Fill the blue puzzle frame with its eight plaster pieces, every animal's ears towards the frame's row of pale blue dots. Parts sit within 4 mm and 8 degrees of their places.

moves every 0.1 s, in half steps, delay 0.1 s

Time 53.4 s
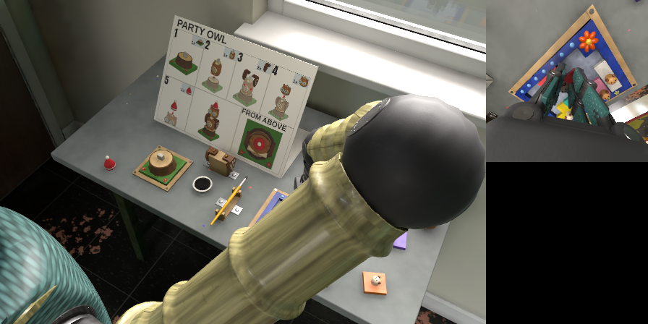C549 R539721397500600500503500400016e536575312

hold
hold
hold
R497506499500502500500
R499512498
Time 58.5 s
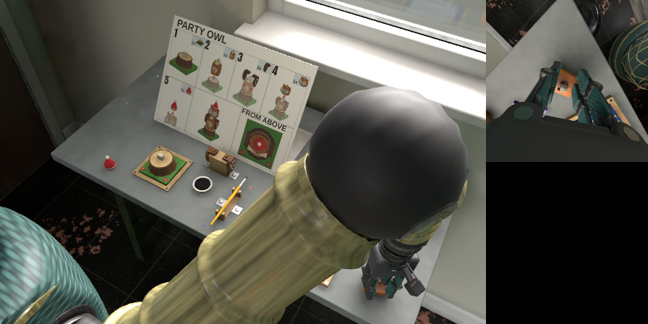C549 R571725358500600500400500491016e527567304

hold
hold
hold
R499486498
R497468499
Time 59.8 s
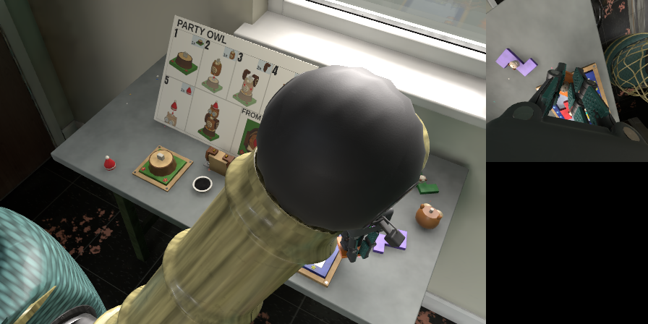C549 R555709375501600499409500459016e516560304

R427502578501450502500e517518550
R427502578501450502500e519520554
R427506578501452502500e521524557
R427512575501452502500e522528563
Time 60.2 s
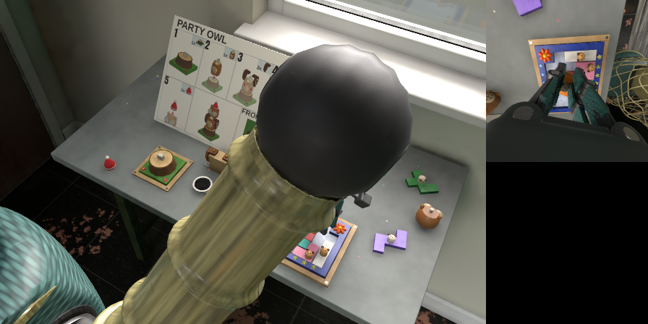C549 R539709392501600499429500429016e517562313

R440522565501450502500e528532562
R457530549503452501500e536536556
R476534527504460503500e539538540
R491530509501472502500e534534529
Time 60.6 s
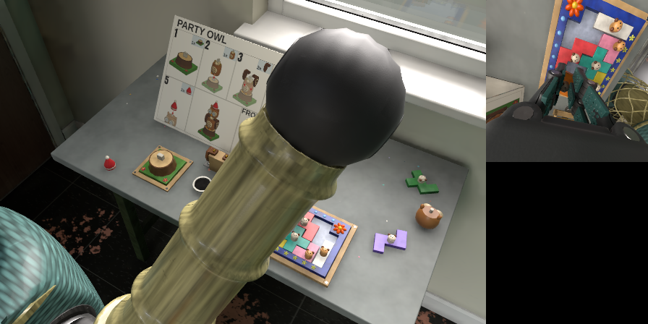C549 R528713404501600499455500411016e520566321

R498518501501486502500
hold
R499500498
hold
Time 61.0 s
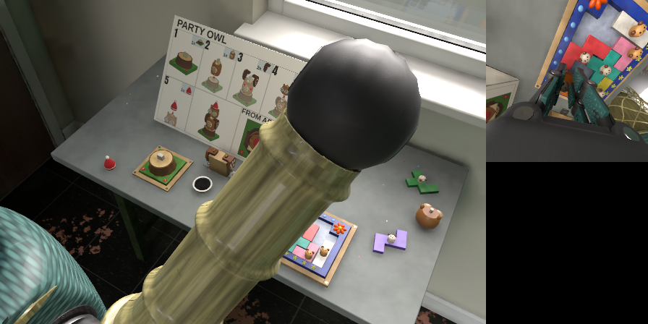C549 R527717405500600500467500406016e524569323

hold
hold
R497510499
R496518497
R496520497
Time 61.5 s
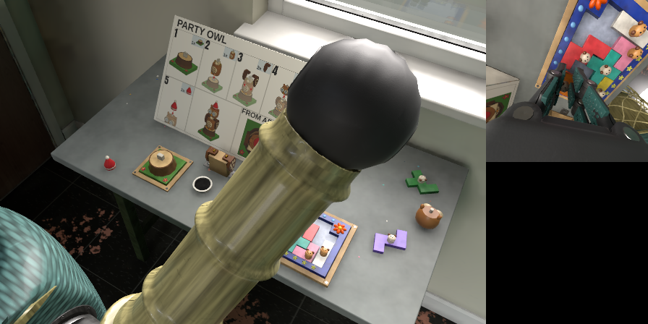C549 R527719406500600500467500406016e524570324

R499516498
R499510498
hold
hold
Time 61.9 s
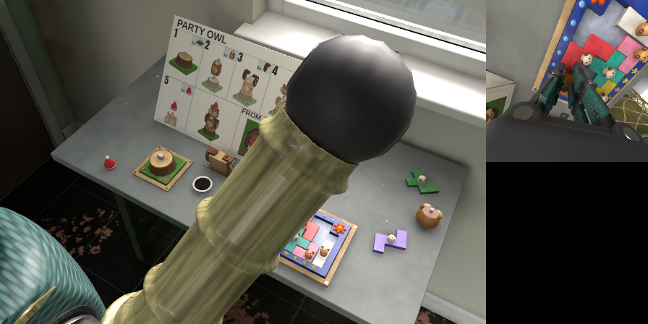C549 R527721405500600500467500406016e524571326

hold
R498502501
R497506504
R498508501
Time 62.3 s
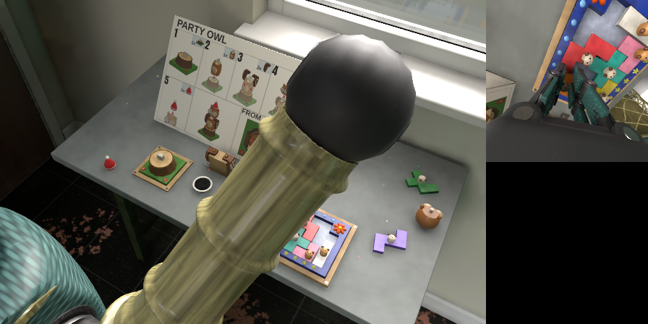C549 R527722406500600500467500406016e524571327

R497510499
hold
hold
R499504498500500500511
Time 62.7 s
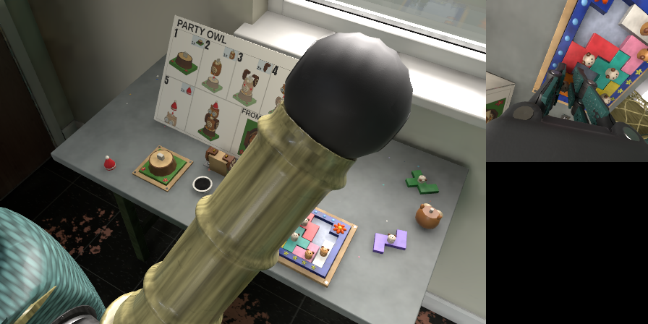C549 R527723406500600500467500406016e523571328

hold
hold
hold
hold
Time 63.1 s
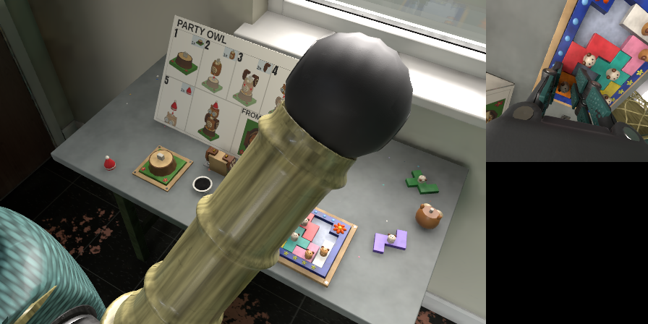C549 R527723406500600500467500406027e524571328

hold
R497486499
R499470498e508500489
R509450495e511496471
R526444490500502500507e515496462
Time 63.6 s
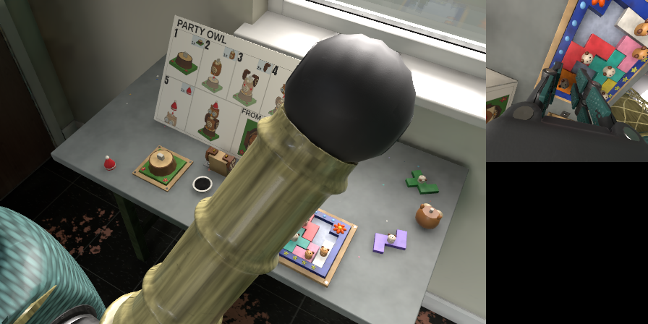C549 R528717406500600500467500406027e523569323

R555454479500508500500e524504457
R579472469500514500500e533514461
R592486464499516498500e539520467
R594496463499516498500
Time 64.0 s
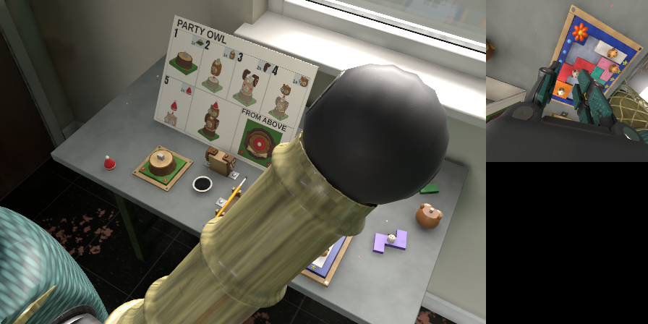C549 R543710400500600500459500409034e529569310

R594500463499518498500
R596502462499518498500e537526484
R596502462499516498500e539530483
R596502462500516500500e536530487
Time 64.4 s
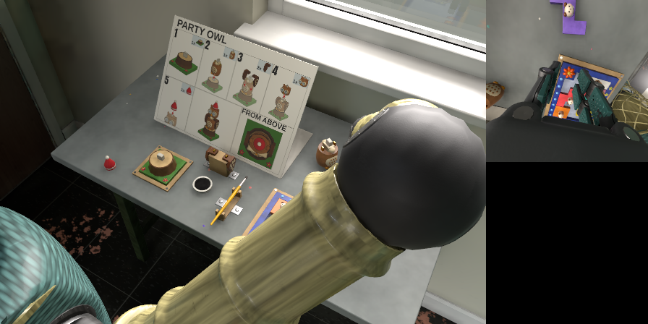C549 R564710393500600500448500415034e535573303

R594500463499518498500e535528492
R592502464499518498500e533528498
R580506467499516498500e530528504
R565508473499516498500e524524510
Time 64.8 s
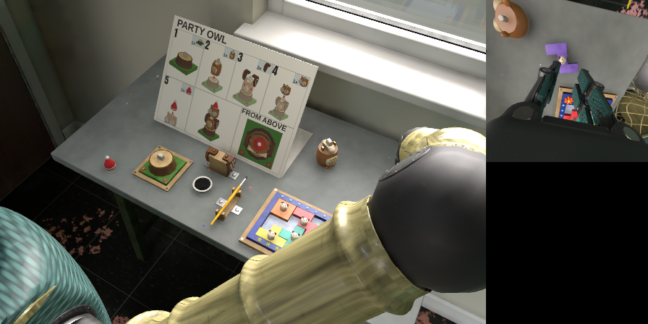C549 R584710385499600500437499422034e541578297

R539512483501518497500e516518521
R517514490501516497500
R503510496499510498500
hold
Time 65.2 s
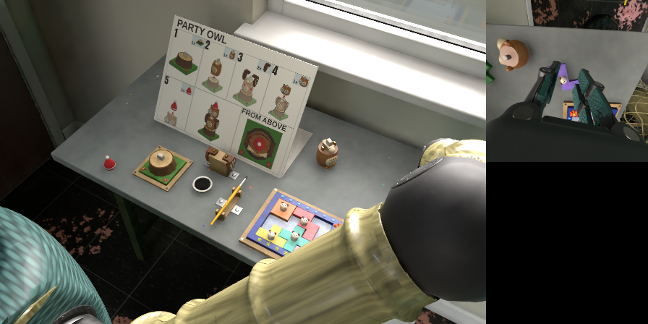C549 R590713383500600500429500429034e543579298

hold
hold
hold
R495520503
R491540505
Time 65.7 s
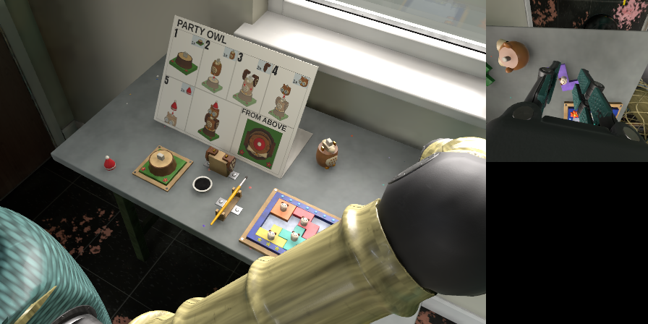C549 R590713383500600500429500429034e543580300

R490548506
R491544505e522528536
R493534504
R496522500
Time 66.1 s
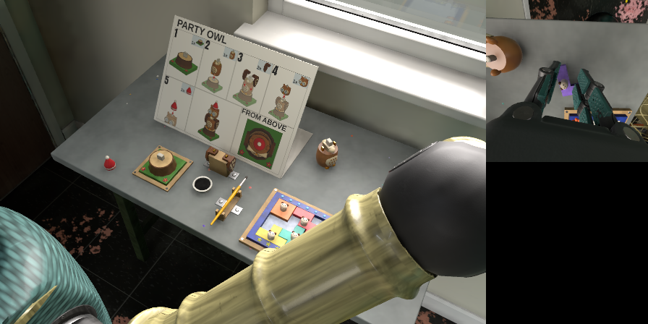C549 R588723384500600499429500430034e545583305

R497512499
hold
hold
R497498499500498500466
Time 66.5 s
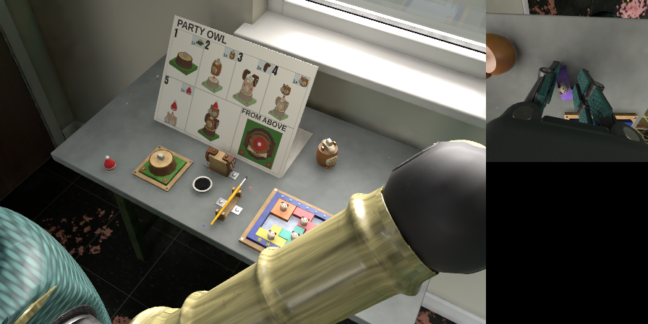C549 R588725385500600500429500430034e546583306

hold
hold
hold
hold
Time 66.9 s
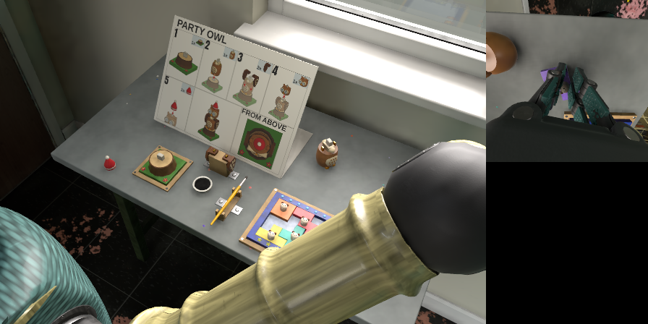C549 R588725385500600500430500429016e546583305

hold
R500486500
R497468499
R488448500e489486492
R476440502500502500500e482480492
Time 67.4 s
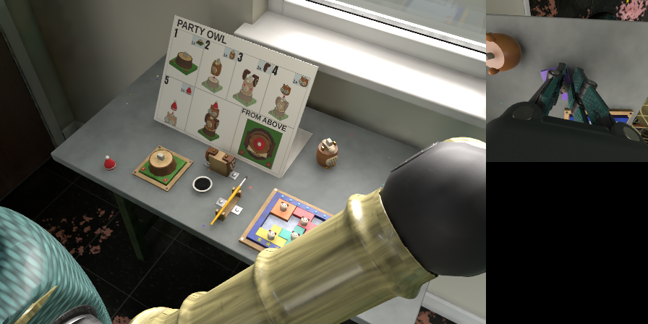C549 R587719385500600500430500429016e543581303

R448446509500504500500e468470504
R417460512500508500500e456466520
R402478513500510500500e455466534
R399490515500510500500e458472540
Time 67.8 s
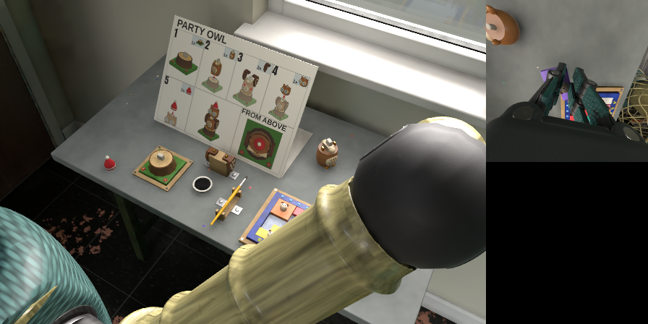C549 R572710387500600500426500433016e533571303

R399500515500508500500e460476543
R399502515501508502500e459478546
R396498515501510502500e456480548
R396500515501510502500e455482546
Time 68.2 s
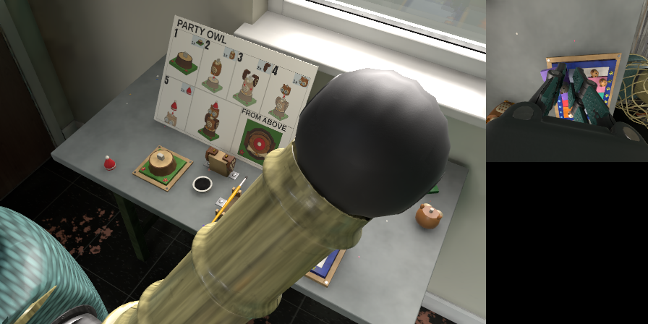C549 R550709391501600500422500438016e521564310

R396504515501510502500e456484548
R400506514500510500500e457488549
R413512512500508500500e465494552
R432518510501508502500
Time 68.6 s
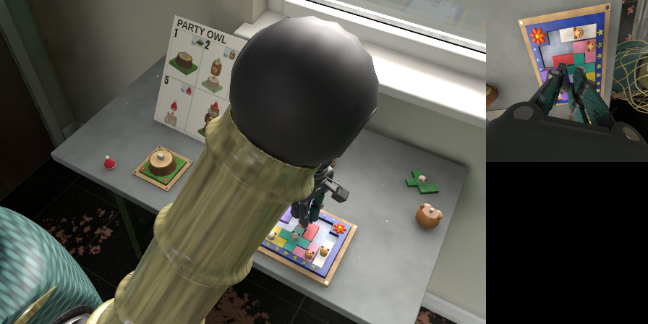C549 R529711394501600500417501443016e508559318

R459524505501510502500
R482524501501508502500
R493516499
R499506498500502500500
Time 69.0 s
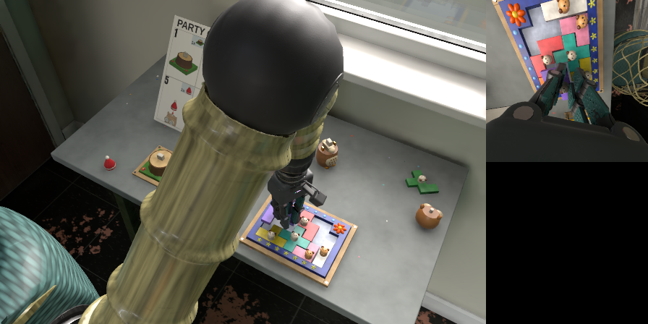C549 R524715394500600500415500448016e506559324

hold
R499500498500500500500
R499500498
hold
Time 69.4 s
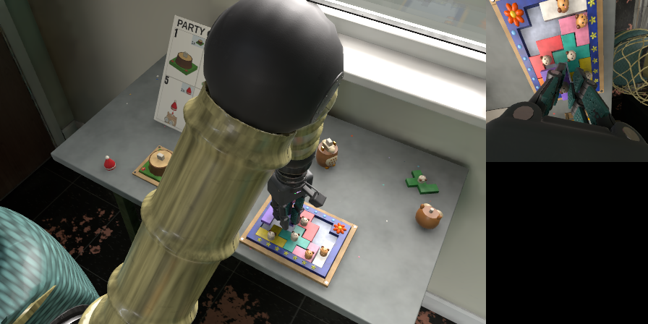C549 R524715394500600500414500448016e506559324

hold
R497508499
R497518499500502500500
R497522499
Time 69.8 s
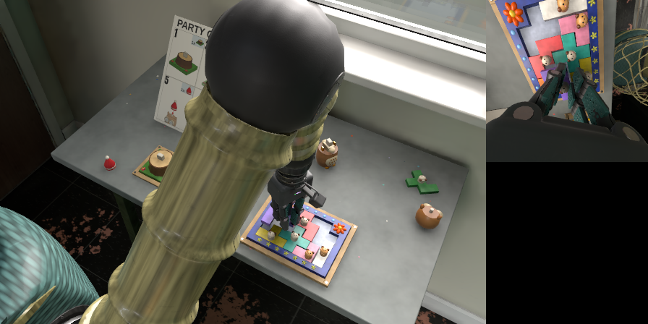C549 R524717394500600500414500449016e506560326

R497522499
R497518499
R497516499
hold
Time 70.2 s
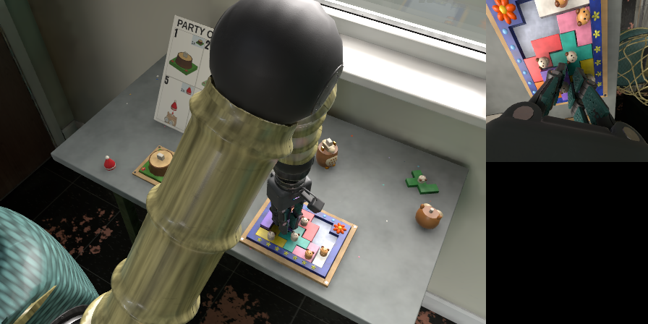C549 R524721395500600500414500449016e507561329

R497506499
hold
hold
hold
R496504500502502499500
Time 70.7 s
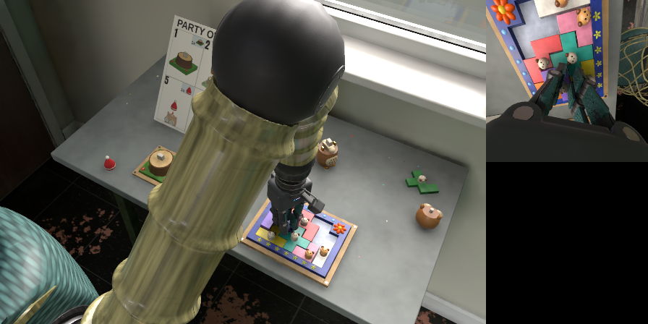C549 R524721394500600500414500449016e507562329

hold
R495504498500500500500
R496504497
R498504497
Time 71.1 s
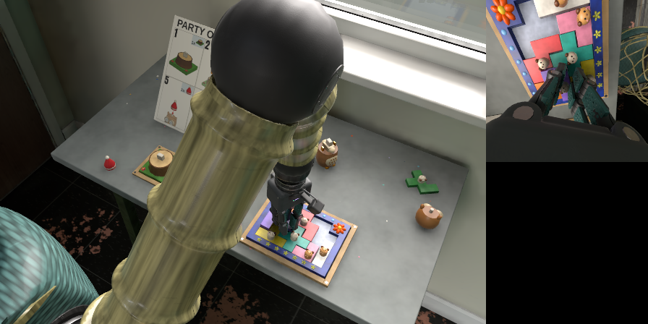C549 R524721394500600500414500450016e507561329

R499504498499502498500
R500504500
R499502503500500500500
hold
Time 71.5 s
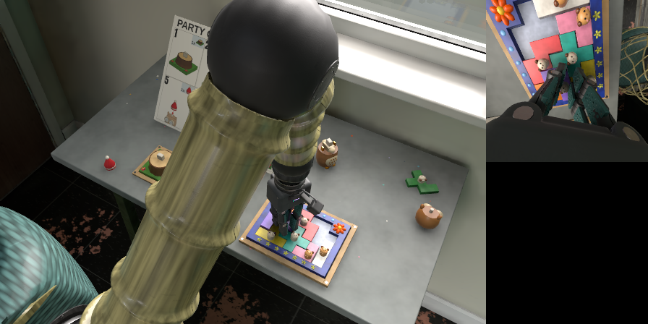C549 R524722395500600500413500450016e506562330

R497500499
R496500500
hold
R496500497
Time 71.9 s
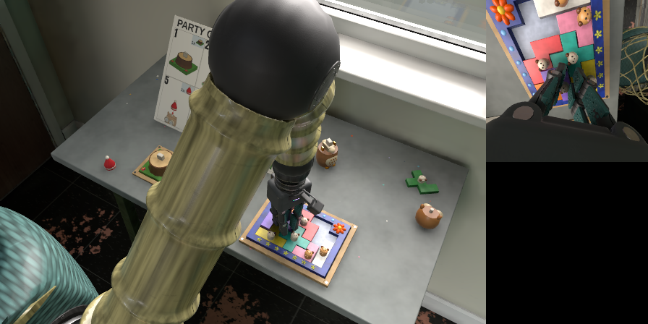C549 R524722395500600500413500450016e506562331

hold
hold
hold
R497508499e519516514
R497514499
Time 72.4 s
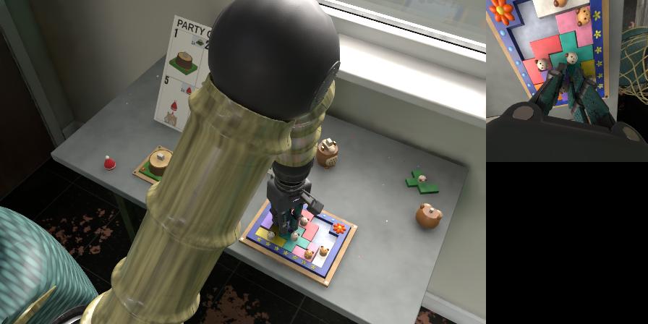C549 R524722394500600500413500450016e506562330

R497512499
hold
hold
R497506499500500500510
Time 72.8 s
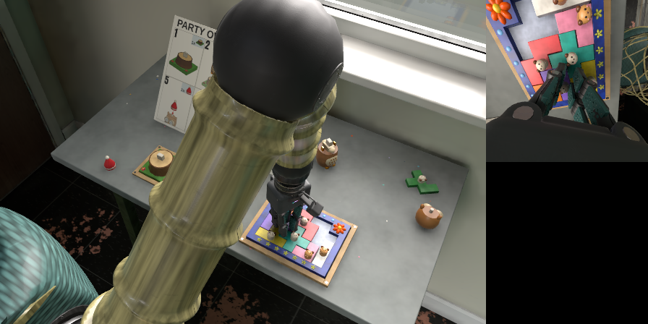C549 R524723394500600500413500450016e507562331

R497506499500500500507
hold
R499502498
hold
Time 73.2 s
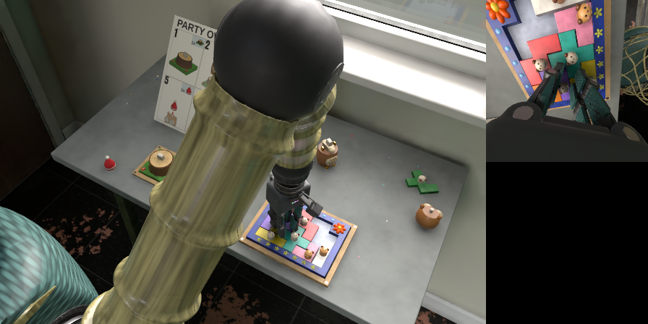C549 R523724394500600500413500450023e507563331

hold
R499488498
R502472499
R510452501
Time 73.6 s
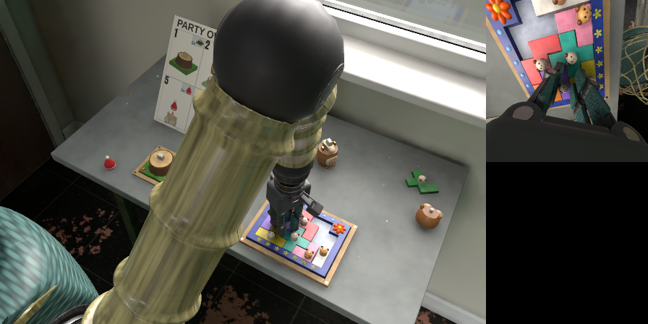C549 R524721395500600500413500450023e506561329

R524442507500500500511e514494464
R556452519500502500500e535510476
R587468529500506500500e551526497
R604488534498508501500e560536517
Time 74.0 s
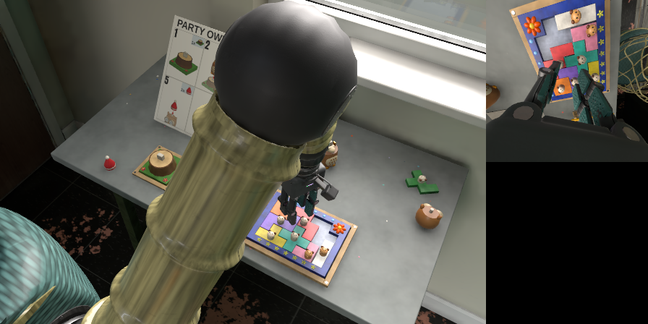C549 R535710399500600500412500452034e511561321

R608498533499508498500e563542527
R606502534499508498500
R606500534501508497500
R606502534501506497500
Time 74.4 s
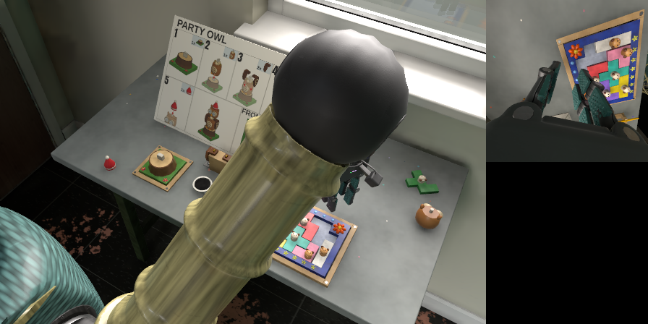C549 R559710406500600500410500457034e522569324

R605502533502506499500e560556533
R606502534502508499500e561560535
R606502534501508497500e555562540
R606502537501508497500e550564545
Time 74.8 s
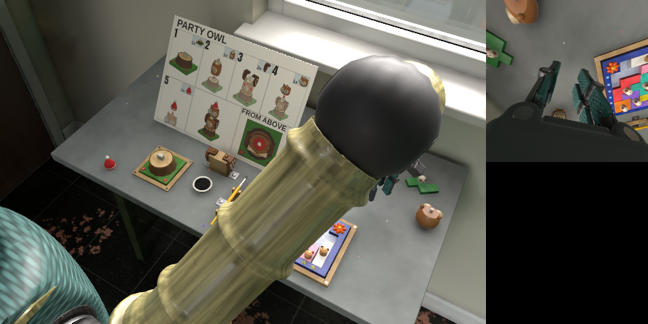C549 R582710414499600500408499462034e534579328

R606500537501506497500e550568548
R605500535501506497500e548570549
R601502533501508497500e544574551
R585506528501508497500e538570547
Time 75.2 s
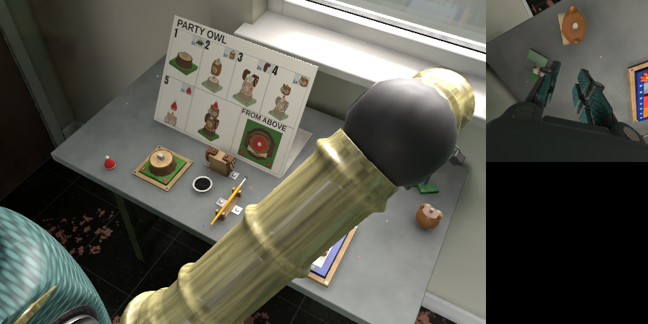C549 R605710422499600499406499467034e543591335

R563506522502508499500e529560543
R537510513502506499500e519546538
R517514506501506497500e512534530
R504512503
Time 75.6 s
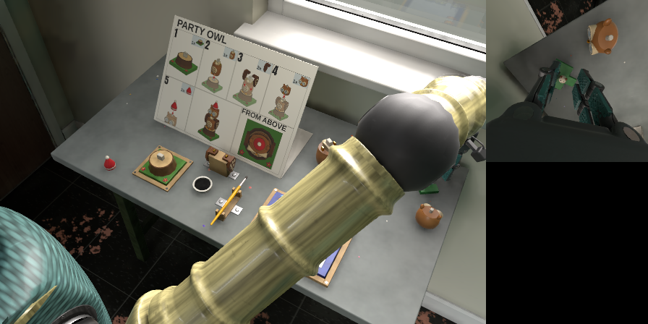C549 R615712425499600500404499472034e547599339

hold
hold
hold
hold
R495520503
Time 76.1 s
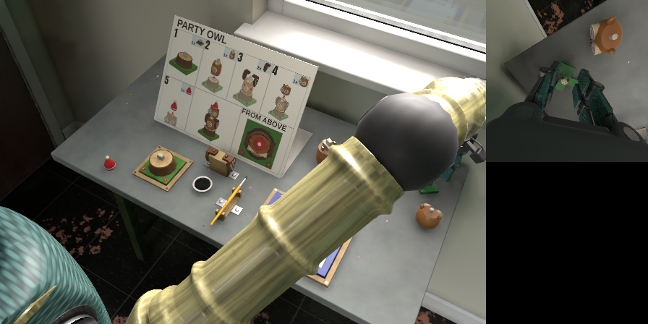C549 R615713426500600500404500472034e547599340

R493538508
R492548511
R493544508
R495534503
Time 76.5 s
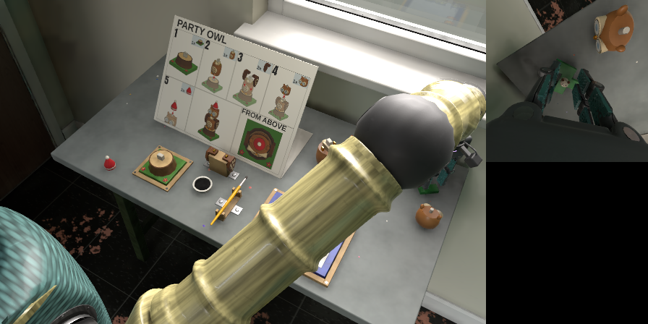C549 R614721427500600500404500473034e548603344

R497522502
hold
R497502499
R496500497500500500466
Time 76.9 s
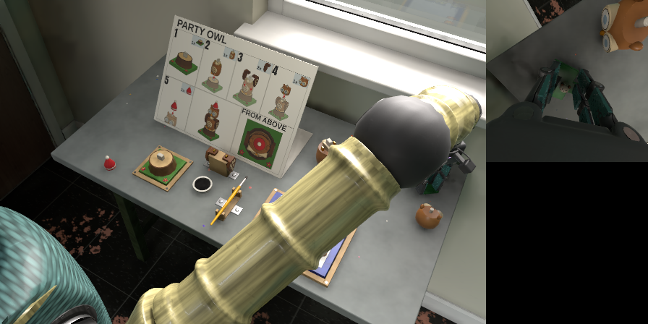C549 R614725428500600500404500473034e548604345

hold
hold
R499500498
hold
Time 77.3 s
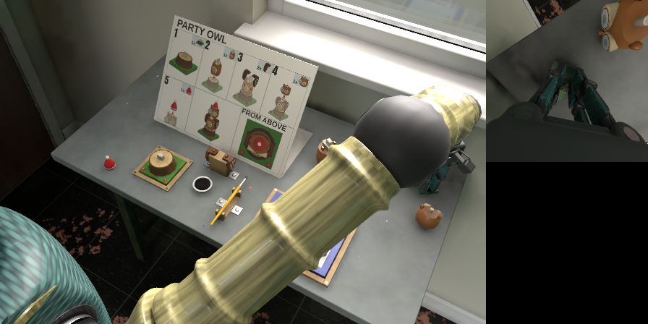C549 R614725428500600500404500473016e548604345

hold
R497486499
R496468497e502506503
R490448494e496492493
R480436488500498500500
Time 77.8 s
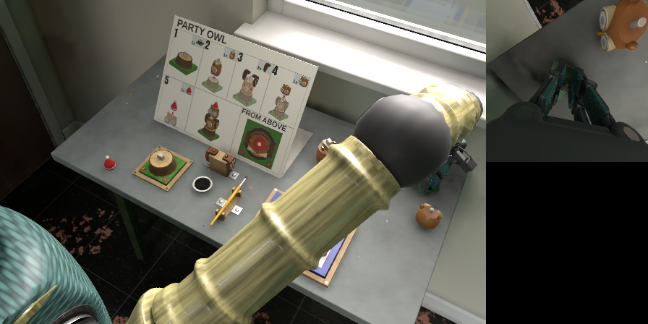C549 R614721428500600500404500473016e547601342

R462444478500484500500
R447464468500470500500
R442482462498454501500
R437490462498438501500e509486454
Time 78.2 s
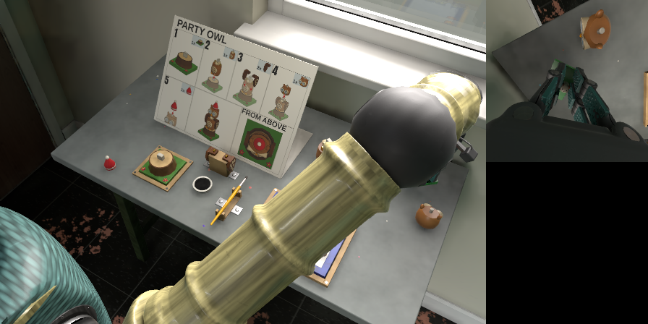C549 R605711422501600500409501458016e544591333

R437496464499428503500e519496448
R437500464499422503500e521500452
R438500466499420503500e522504453
R434500468498420501500e521508456
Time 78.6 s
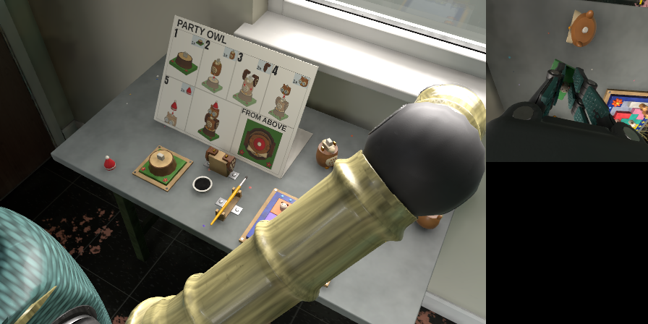C549 R592710415500600500445500416016e546587319

R434500468498420501500e522512458
R432500469499420503500e520512459
R430500468499422503500e521516461
R427500468500420500500e522516462
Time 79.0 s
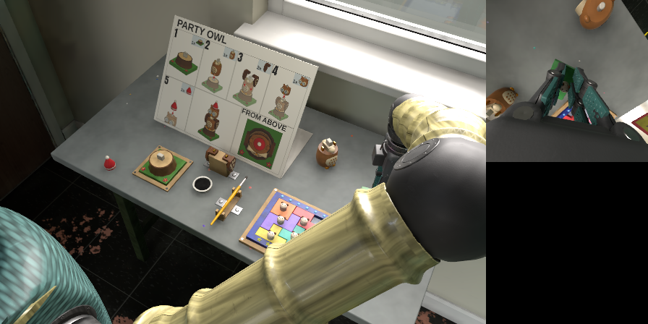C549 R578710408500600500503500400016e549587306

R425500469500420500500e522518465
R425500469499422503500e522522469
R424504467499420503500e521524472
R424504467498422501500e521524477
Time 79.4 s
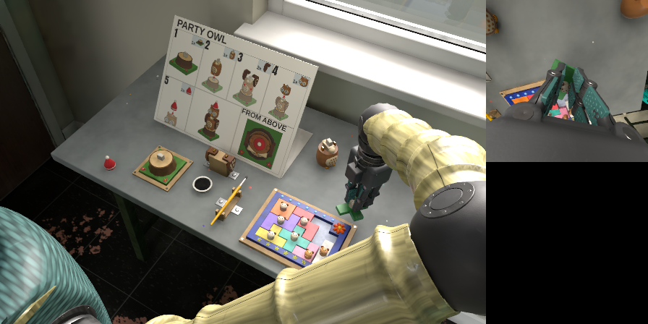C549 R562710401500600501559500419016e553590295

R427512468498428501500e521524484
R436516472498440501500e518522495
R459522480498456501500
R479524491499470503500
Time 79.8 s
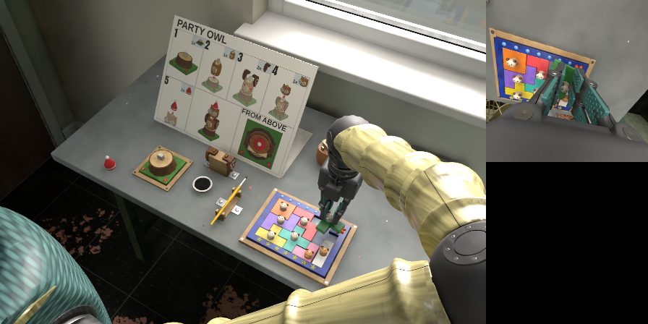C549 R547713395501600500591499458016e555593290

R492516498501486502500
R499506498500496500500
R499500498
hold
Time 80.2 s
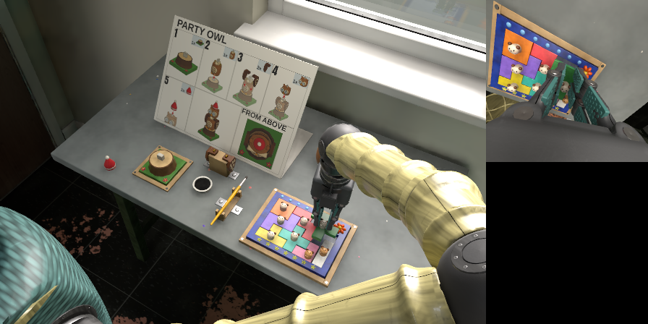C549 R546715395500600500594500467016e557594290

hold
hold
hold
R500508500
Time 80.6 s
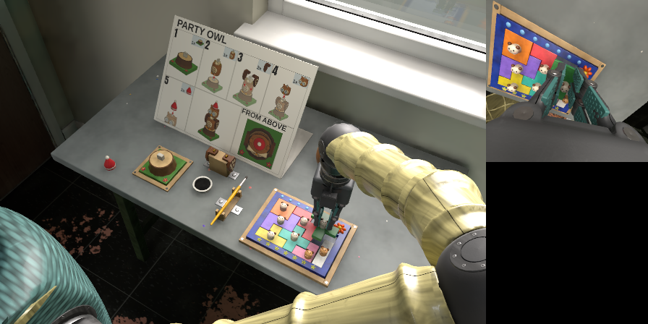C549 R546715395500600500594500466016e557594290

R502516499
R502520499
R499518498
R499516498
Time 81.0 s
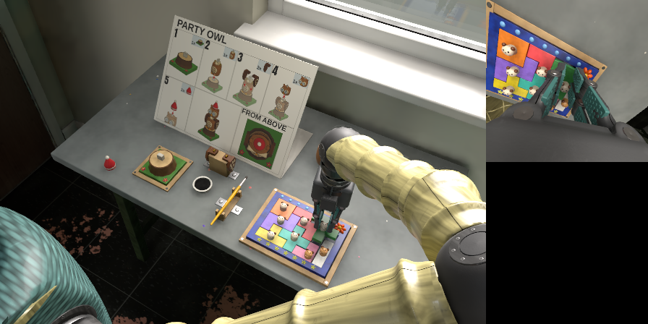C549 R547719395500600500594500466016e557595292

R499514498e511514519
R499510498
hold
hold
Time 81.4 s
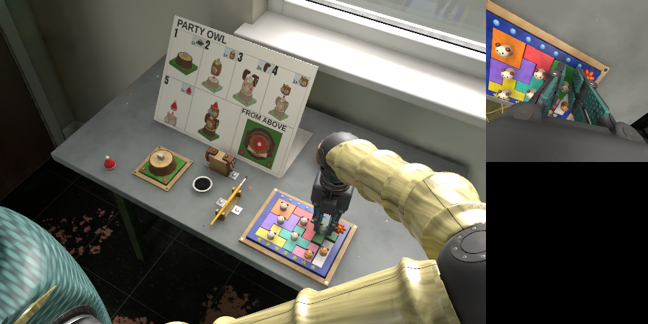C549 R547721395500600500594500466016e558597293

hold
R497506499
R497512499
R499510498
hold
